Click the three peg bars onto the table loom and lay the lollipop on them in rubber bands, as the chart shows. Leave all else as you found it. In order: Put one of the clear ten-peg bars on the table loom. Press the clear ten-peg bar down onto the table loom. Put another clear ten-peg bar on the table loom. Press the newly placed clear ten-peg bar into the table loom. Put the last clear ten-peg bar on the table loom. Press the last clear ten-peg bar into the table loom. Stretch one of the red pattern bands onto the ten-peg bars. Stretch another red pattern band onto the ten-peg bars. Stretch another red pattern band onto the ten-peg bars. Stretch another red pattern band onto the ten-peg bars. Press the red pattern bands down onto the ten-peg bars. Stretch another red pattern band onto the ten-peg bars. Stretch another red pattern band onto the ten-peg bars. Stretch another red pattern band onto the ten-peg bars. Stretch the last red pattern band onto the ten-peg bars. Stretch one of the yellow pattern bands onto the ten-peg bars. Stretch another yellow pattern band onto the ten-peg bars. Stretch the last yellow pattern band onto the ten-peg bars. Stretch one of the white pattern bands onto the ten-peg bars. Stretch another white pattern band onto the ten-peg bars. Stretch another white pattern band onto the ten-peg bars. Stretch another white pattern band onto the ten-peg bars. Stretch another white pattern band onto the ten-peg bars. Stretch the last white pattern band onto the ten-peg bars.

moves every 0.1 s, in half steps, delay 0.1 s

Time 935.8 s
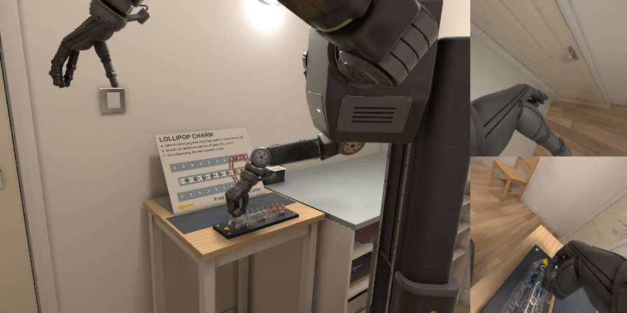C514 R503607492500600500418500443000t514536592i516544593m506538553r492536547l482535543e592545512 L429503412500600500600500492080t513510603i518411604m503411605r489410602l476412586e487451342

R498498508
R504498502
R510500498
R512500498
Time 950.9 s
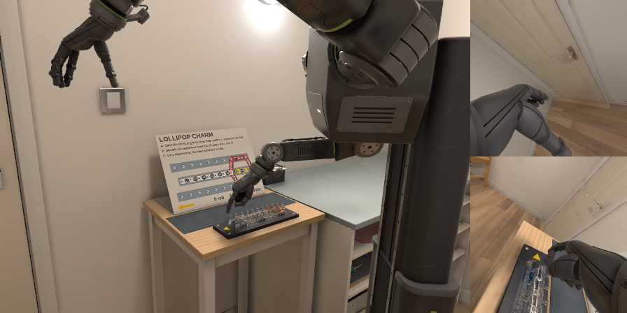C514 R507600494500600500403500474000t528566579i524593602m504533554r492532549l482531546e602544501 L429503412500600500600500492080t513510603i518411604m503411605r489410602l476412586e487451342

R512474508500502500500
R522478518500504500500
R541482533500506500500
R555488547500508500500
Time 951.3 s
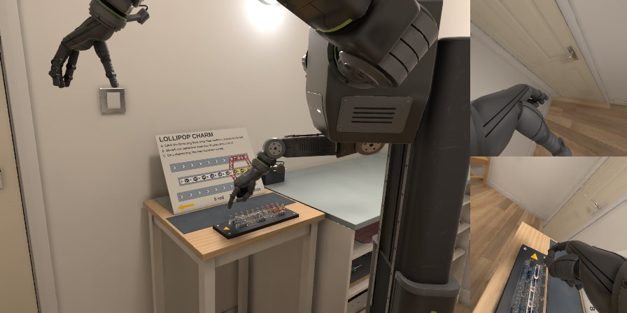C514 R509597495500600500403500475000t528566579i524593602m504533554r492532549l482531546e604543502 L429503412500600500600500492080t513510603i518411604m503411605r489410602l476412586e487451342

R571492559500508500500e554438511
R577492565500508500500e554432509
R573494563500508500500e550442495
R561494553500508500500e538460483
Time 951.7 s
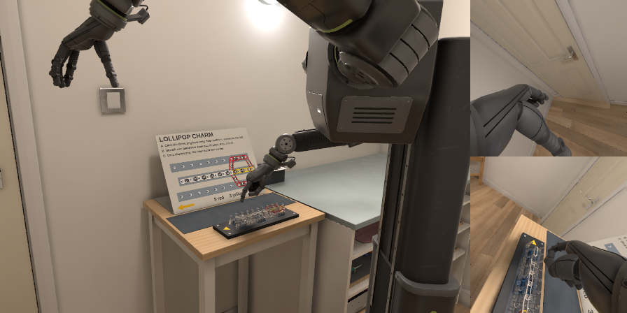C514 R520595505500600500402499480000t528566579i524593602m504533554r492532549l482531546e612533504 L429503412500600500600500492080t513510603i518411604m503411605r489410602l476412586e487451342

R545496539e526480476
R530498526e516494478
R518498514
R510498506500502500500
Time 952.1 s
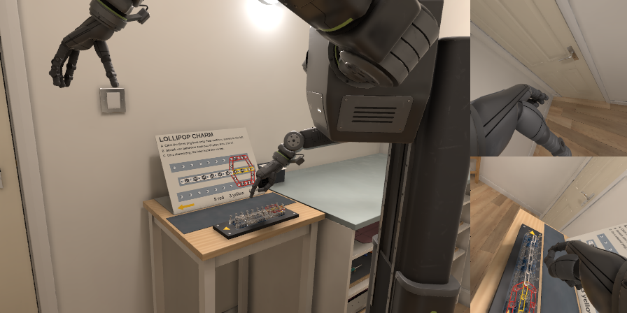C514 R527595512499600499402499482000t528566579i524593602m504533554r492532549l482531546e618528501 L429503412500600500600500492080t513510603i518411604m503411605r489410602l476412586e487451342

hold
R502500498
hold
hold
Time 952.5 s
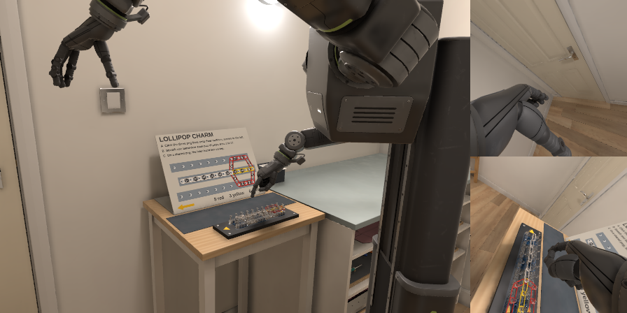C514 R528595512499600499401499483000t528566579i524593602m504533554r492532549l482531546e618528500 L429503412500600500600500492080t513510603i518411604m503411605r489410602l476412586e487451342

hold
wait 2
R504490502502502500500e504502490
R508478504502504500500e508504478
R514456508500510500500e513506458
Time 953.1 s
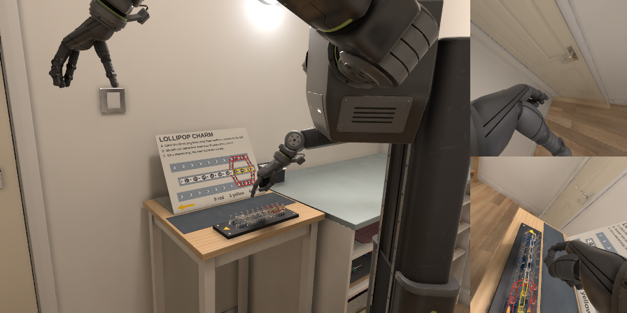C514 R528594512500600500401500484000t528566579i524593602m504533554r492532549l482531546e618528500 L429503412500600500600500492080t513510603i518411604m503411605r489410602l476412586e487451342

R518436512500514500500e515512440
R522422516500518500500e511518430
R522420516500518500500e509512440
R520428514500516498500e509502462
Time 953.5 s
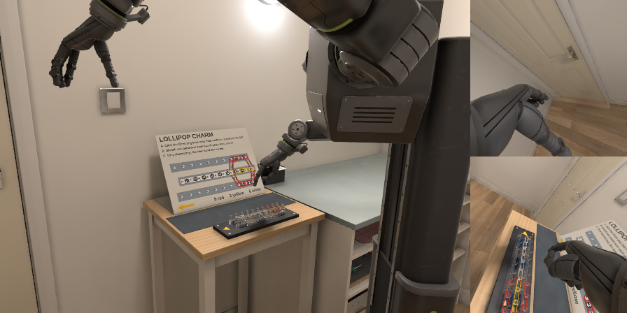C514 R530584515499600500400499492000t528566579i524593602m504533554r492532549l482531546e621529491 L429503412500600500600500492080t513510603i518411604m503411605r489410602l476412586e487451342

R518440512502514498500e512490482
R514456510502510500500e510488492
R510470506500508500500
R506484504
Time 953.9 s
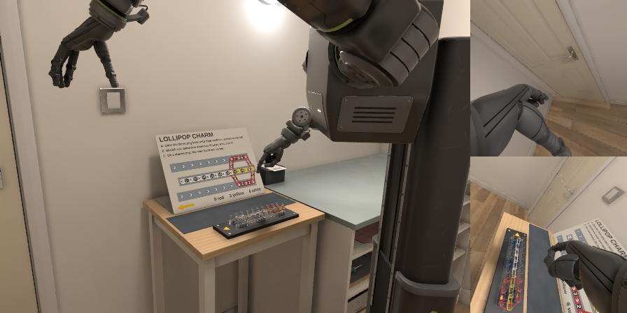C514 R533574517500600500400500499000t528566579i524593602m504533554r492532549l482531546e622529486 L429503412500600500600500492080t513510603i518411604m503411605r489410602l476412586e487451342

R504492500
hold
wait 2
Rt500498502
Rt499486514i498499501m500499510r500498504l500500501
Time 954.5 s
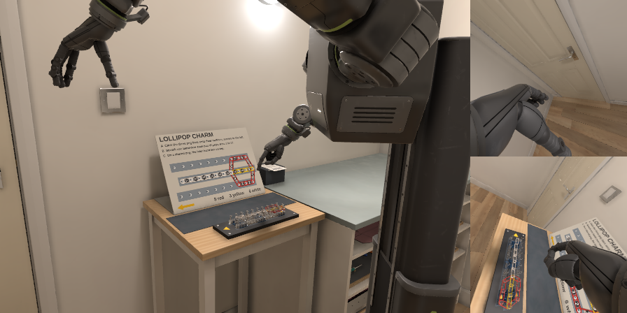C514 R533573517500600500400500501000t528566579i524593602m504533554r492532549l482531546e623528486 L429503412500600500600500492080t513510603i518411604m503411605r489410602l476412586e487451342

Rt495463525i496498502m500509533r500497520l501496510
Rt490437524i495497502m499535548r498521548l500505534
Rt488438512i496497501m499555540r498548549l496533544
Rt488455500m499549520r498555533l493559530
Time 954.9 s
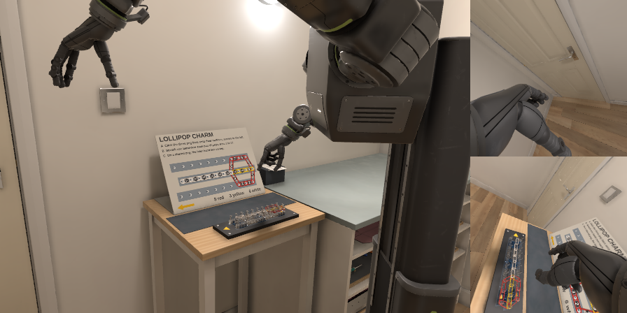C514 R533573517500600500400500501034t522523607i520591604m505549595r491534583l480528567e623528486 L429503412500600500600500492080t513510603i518411604m503411605r489410602l476412586e487451342

Rt493477496m499527504l497550510
Rm500511499r500518499
Rr500511498l500509496
Rl499505497
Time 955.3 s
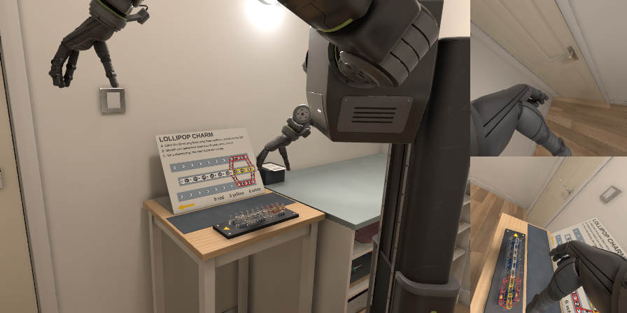C514 R533573517500600500400500501081t513490603i518589604m503588605r490584603l477583588e623528486 L429503412500600500600500492080t513510603i518411604m503411605r489410602l476412586e487451342

Rm500501500l499504498
hold
hold
hold
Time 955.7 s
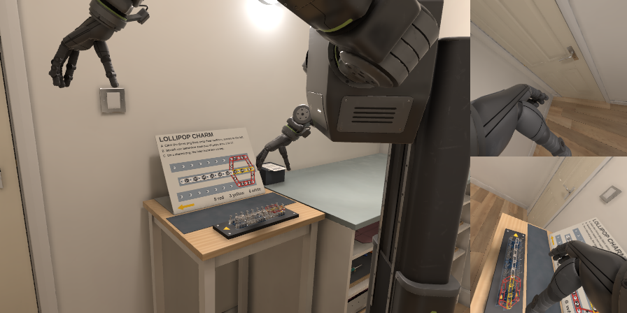C514 R533573517500600500400500501081t513489603i518589604m503590605r490590602l476588586e623528486 L429503412500600500600500492080t513510603i518411604m503411605r489410602l476412586e487451342

hold
hold
hold
hold
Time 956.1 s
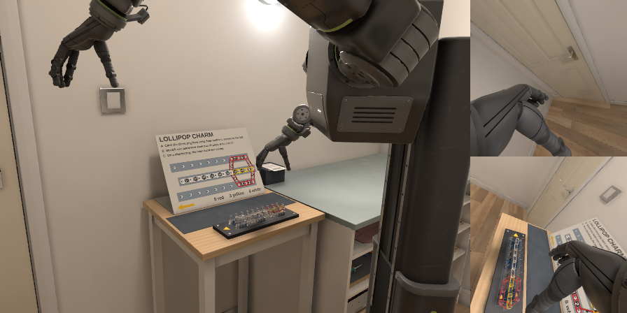C514 R533573517500600500400500501081t513489603i518589604m503590605r490590602l476588586e623528486 L429503412500600500600500492080t513510603i518411604m503411605r489410602l476412586e487451342

hold
hold
hold
hold
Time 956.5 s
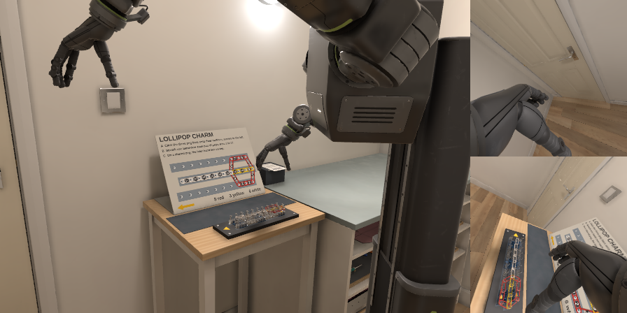C514 R533573517500600500400500501081t513489603i518589604m503590605r490590602l476588586e623528486 L429503412500600500600500492080t513510603i518411604m503411605r489410602l476412586e487451342

done
